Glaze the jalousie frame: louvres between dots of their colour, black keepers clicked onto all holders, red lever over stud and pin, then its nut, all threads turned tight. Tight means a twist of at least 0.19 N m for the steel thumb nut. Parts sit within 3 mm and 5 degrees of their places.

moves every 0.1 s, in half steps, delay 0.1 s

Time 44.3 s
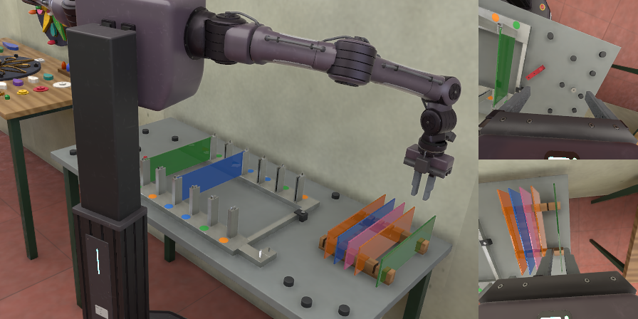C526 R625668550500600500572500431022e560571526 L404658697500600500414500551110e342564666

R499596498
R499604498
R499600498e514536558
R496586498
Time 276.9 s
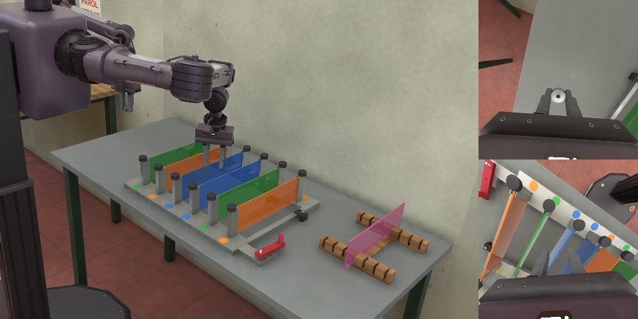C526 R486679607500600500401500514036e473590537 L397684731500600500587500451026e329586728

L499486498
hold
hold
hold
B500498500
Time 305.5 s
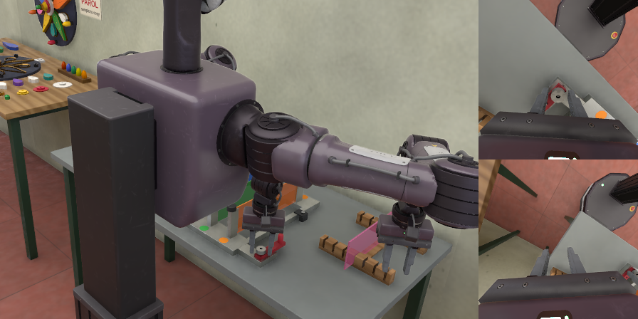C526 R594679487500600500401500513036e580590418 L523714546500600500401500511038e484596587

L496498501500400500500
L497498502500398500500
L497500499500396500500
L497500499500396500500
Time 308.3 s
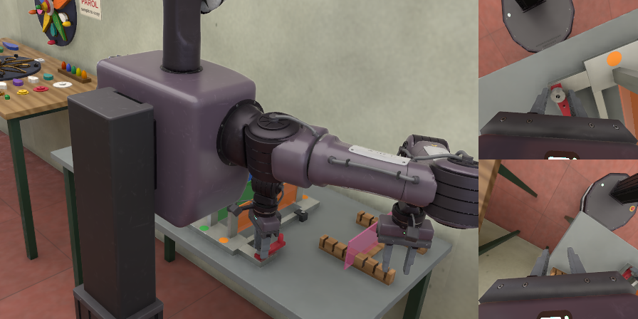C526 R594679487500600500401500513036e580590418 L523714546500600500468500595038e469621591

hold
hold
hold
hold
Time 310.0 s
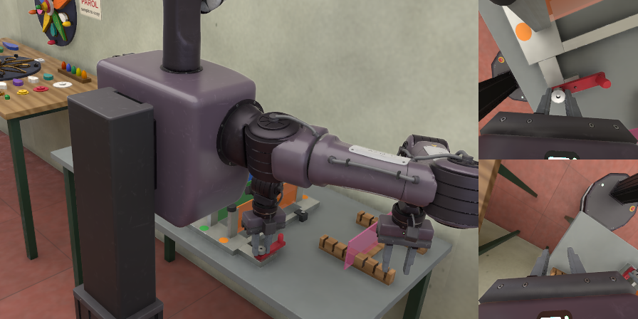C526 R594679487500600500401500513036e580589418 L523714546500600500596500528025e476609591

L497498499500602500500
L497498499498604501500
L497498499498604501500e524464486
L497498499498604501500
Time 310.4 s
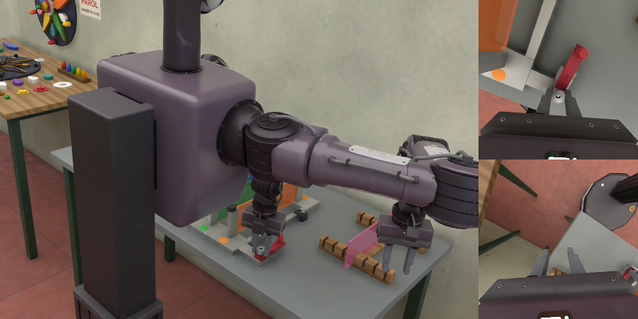C526 R594679487500600500401500513036e580589418 L523714546500600500587500451025e480602590

L497498499498604501500e512484492
L497498499498602501500e500500500
L497498499498602501500e502498499
L497498499498604501500e502498499
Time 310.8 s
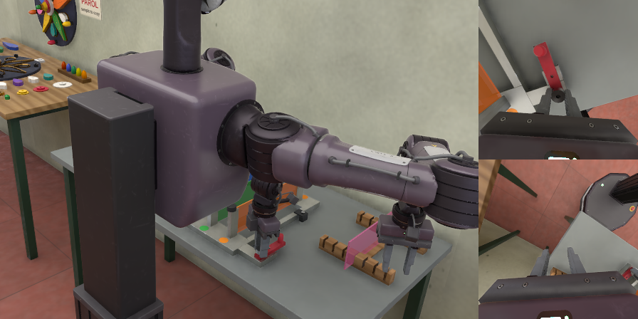C526 R594679487500600500401500513036e580590418 L523714546500600500527500404025e483597588

L497498499498604501500e498504501
L497498499500604500500e500500500
L497498499500604500500e502498499
L497498499500604500500e498504501
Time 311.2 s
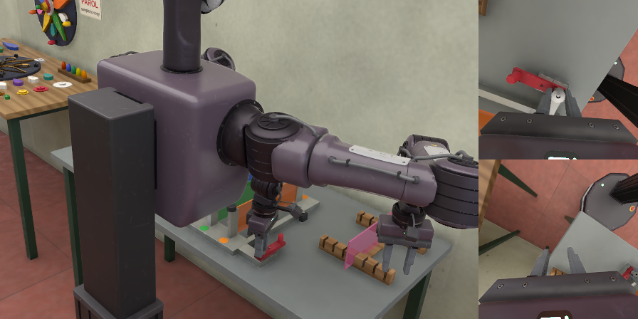C526 R594679487500600500401500513036e580589418 L523714546500600500450500413025e483597588

L497498499500604500500e502498499
L497498499500604500500e502498499
L497498499500604500500e498504501
L497496499500596500500e500500500
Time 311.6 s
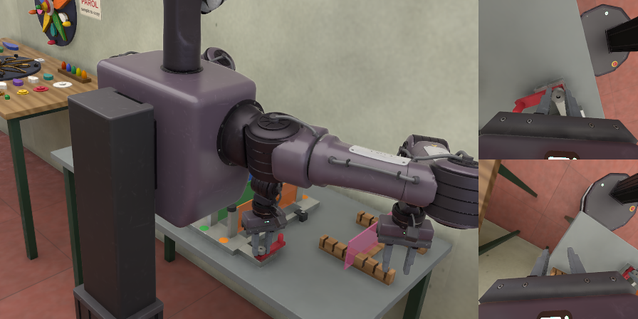C526 R594679487500600500401500513036e580590418 L523714546500600500403500475025e483597588

L497496499500560500500
hold
hold
hold
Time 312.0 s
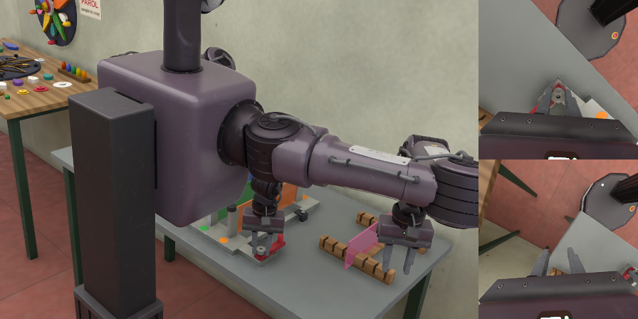C526 R594679487500600500401500513036e580589418 L523714546500600500401500511025e483597588

hold
hold
L497494499
hold
hold
L497494499500500500513
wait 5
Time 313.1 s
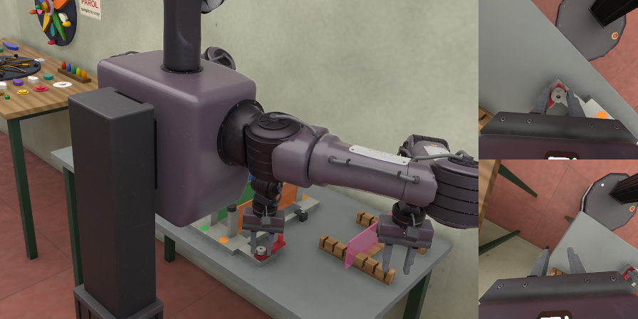C526 R594679487500600500401500513036e580589417 L523714546500600500401500511038e483596588

hold
hold
L497500499500476500500
L497498499500434500500
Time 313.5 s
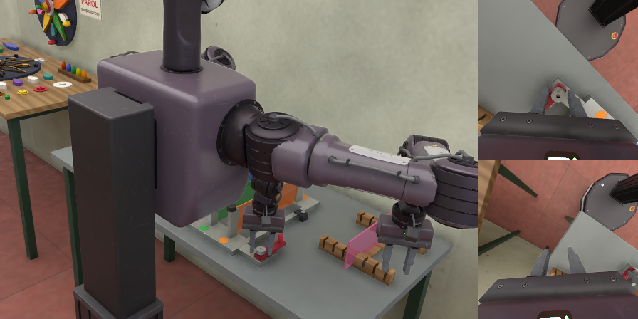C526 R594679487500600500401500513036e580589418 L523714546500600500400500509038e483596588

L497498499500406500500
L496500501500398500500
L496500501500396500500
L498498501500396500500
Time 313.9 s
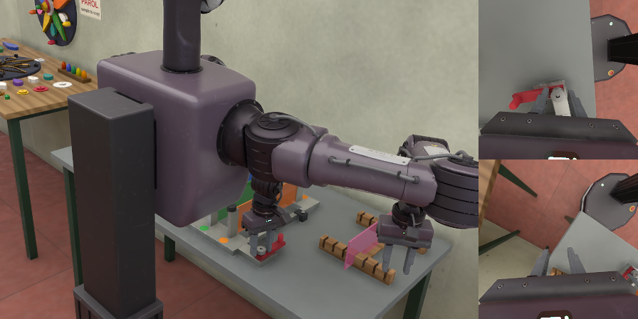C526 R594679487500600500401500513036e580589418 L522714546500600500418500442038e479603590

L498498501500396500500
L497500499500396500500
L497500499501396502500
L497498499501396502500
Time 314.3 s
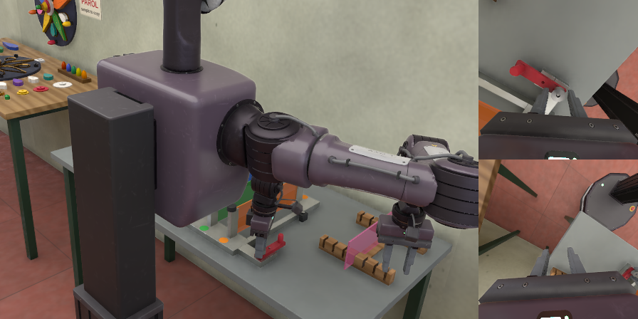C526 R594679487500600500401500513036e580589418 L522714546500600499484499401038e475610592

L497498499502396499500
L497500499502396499500
L497500499500398500500
L498498501500398500500e499506498
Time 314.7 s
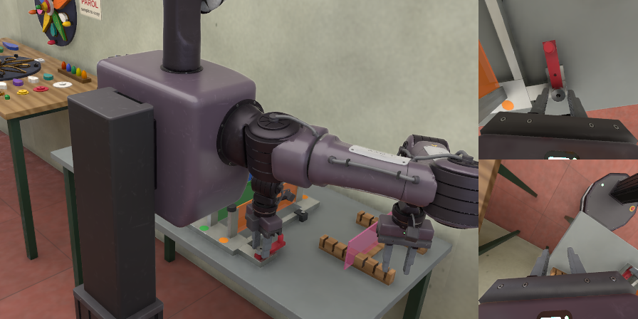C526 R594679487500600500401500513036e580589418 L522714546500600500559500420038e471617592

L498498501500396500500e503500498
L499498498500396500500e504496499
L497500499500396500500e502502499
L497498499500396500500e503500498
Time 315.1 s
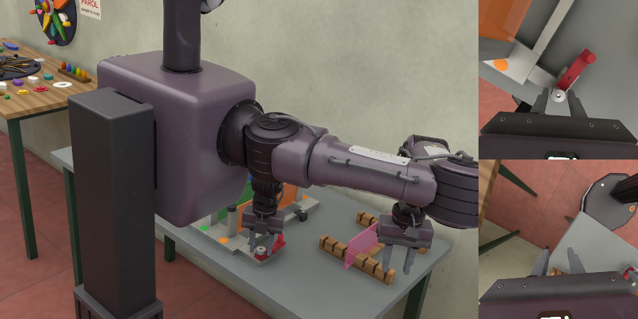C526 R594679487500600500401500513036e580590418 L523714546500600500599500486038e470619592

L497500499500396500500e501504497
L497498499500396500500e503498498
L497500499500396500500e502502499
L497498499500396500500e504496499
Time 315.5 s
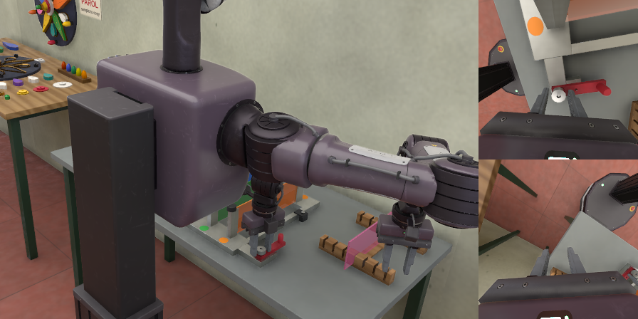C526 R594679487500600500401500513036e580589418 L522714546500600500579500561038e470619592

L497498499500396500500
L498498501500396500500e503500498
L496500501500396500500e503500498
L498498501500396500500e501504497
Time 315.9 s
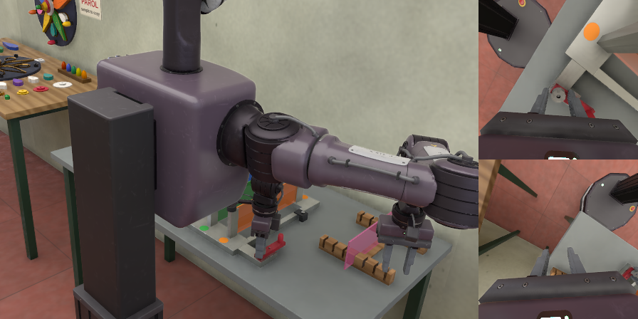C526 R594679487500600500401500513036e580590418 L522714546500600500512500599038e470619592

L497500499500420500500e504496499
L497500499500462500500
hold
hold
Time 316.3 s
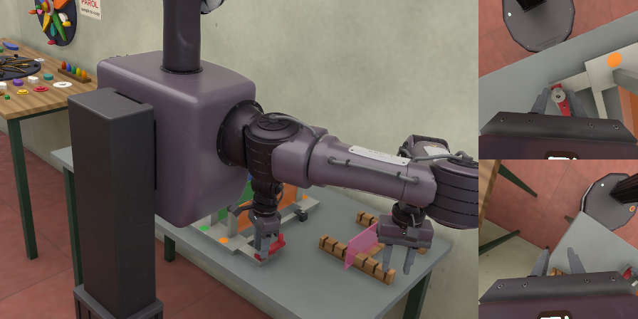C526 R594679487500600500401500513036e580590418 L522714546500600500466500594038e470619592

L498498501500500500462
hold
hold
hold
hold
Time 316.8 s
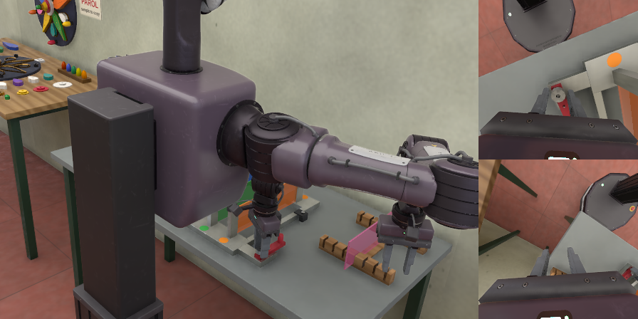C526 R594679487500600500401500513036e580590418 L523714546500600500466500594029e470619592

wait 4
L497500499
hold
L497502499
hold
hold
L497502499500542500500
L497502499500582500500
L497502499500596500500e517472501
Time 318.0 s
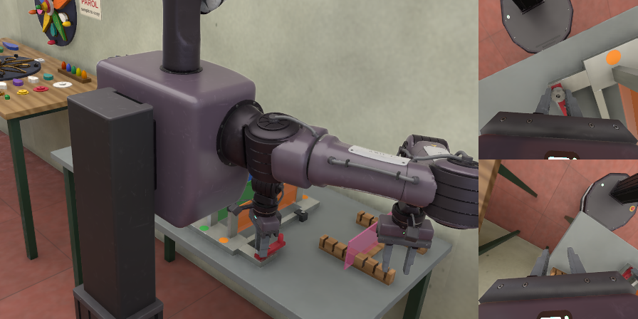C526 R594679487500600500401500513036e580590418 L523714546500600500478500598026e471618592

L497502499500596500500
L497502499500596500500
L497502499499598498500e518470498
L497502499499600498500
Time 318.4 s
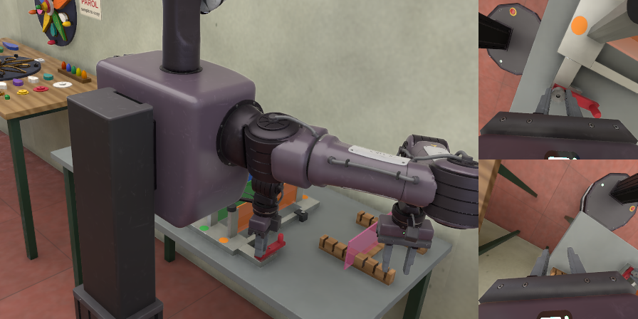C526 R594679487500600500401500513036e580590418 L523714546500600500547500588026e474612592

L497502499500602500500
L497502499500604500500
L497502499500606500500e523462492
L496502501500606500500
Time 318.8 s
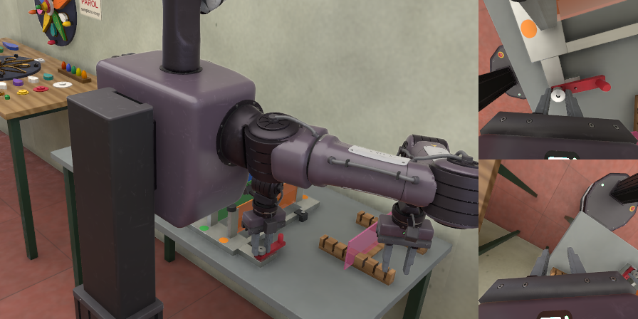C526 R594679487500600500401500513036e581590418 L523714546500600500593500536027e478606591

L497500502500604500500
L497500499498604501500
L497500499500604500500e513480491
L497500499499606498500e507488496
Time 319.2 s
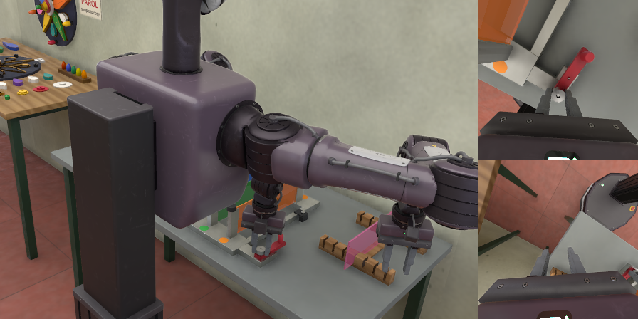C526 R594679487500600500401500513036e580590418 L523714546500600500593500464027e482599589

L497500499500600500500e503496498
L497500499500566500500
L497500499500528500500
hold
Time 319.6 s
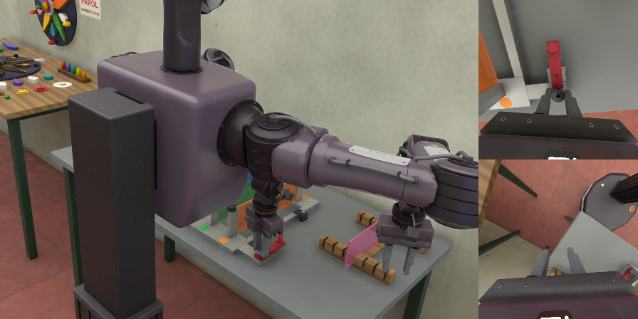C526 R594679487500600500401500513036e580590418 L523714546500600500556500417025e483598588

hold
L497500499500508500515
hold
hold
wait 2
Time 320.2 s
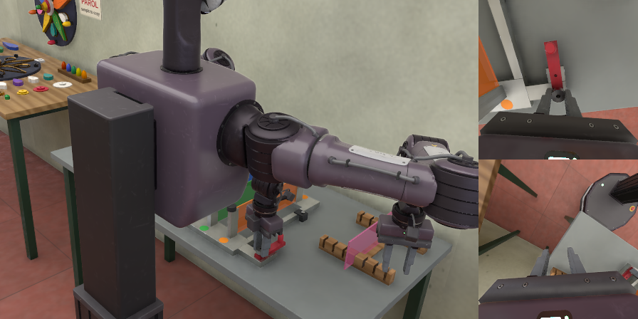C526 R594679487500600500401500513036e580590418 L523714546500600500554500416029e483597588

hold
hold
hold
R497498499500500500540 L497476499
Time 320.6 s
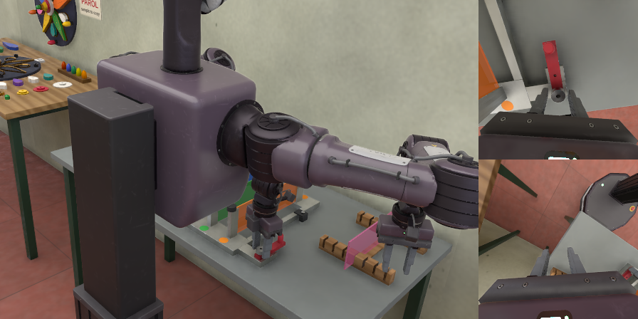C526 R594679487500600500401500513036e580590418 L523714546499600500552500414040e483597588

R497498499500500500540 L497448499499500498540
R497498499500500500540 L497418499500500500540
R497498499500500500540 L496398501500498500540
R497498499500500500540 L496398501500500500540
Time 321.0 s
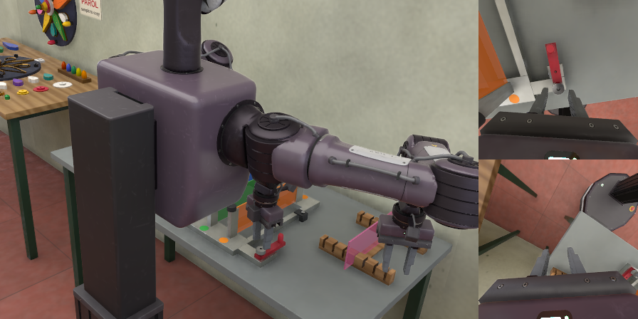C526 R594679487500600500401499513036e580590418 L523703546500600500551500414040e481591590

R497498499500500500540 L497410499500500500540
R497498499499500498540 L497432499500500500540
R497498499499500498537 L497456499500500500540
L498478501
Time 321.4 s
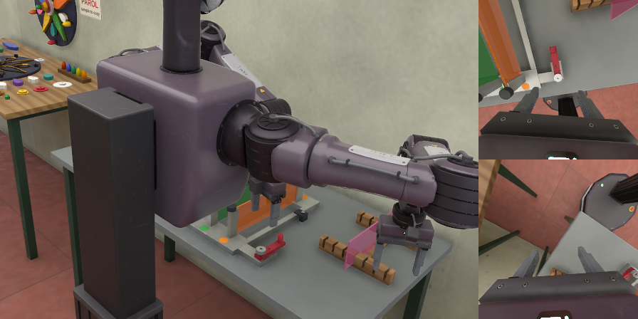C526 R594679487500600500401500513085e581590418 L522684546500600500551500414084e476579593

hold
hold
L497500499
hold
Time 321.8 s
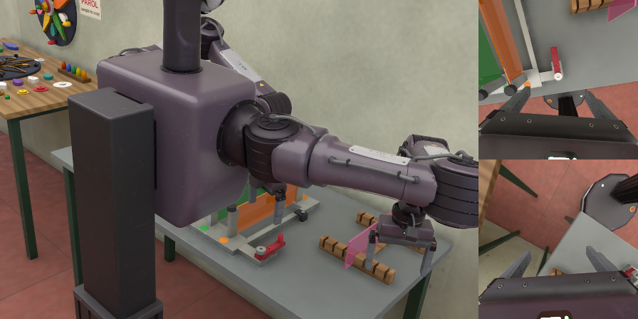C526 R594679487500600500401500513110e581590418 L523681546500600500552500414110e476578593

hold
hold
hold
hold
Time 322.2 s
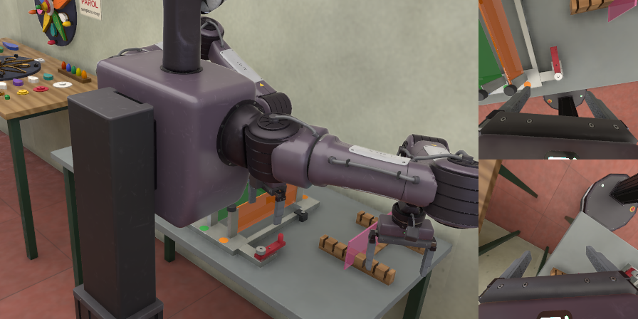C526 R594679487500600500401500513110e581590418 L522681546500600500552500414110e476578593

hold
hold
hold
hold
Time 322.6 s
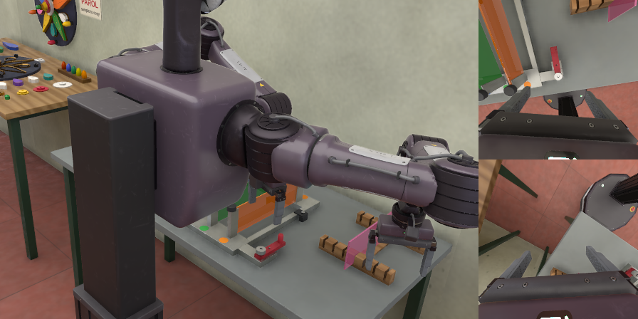C526 R594679487500600500401500513110e581590418 L522681546500600500552500414110e476578593

done
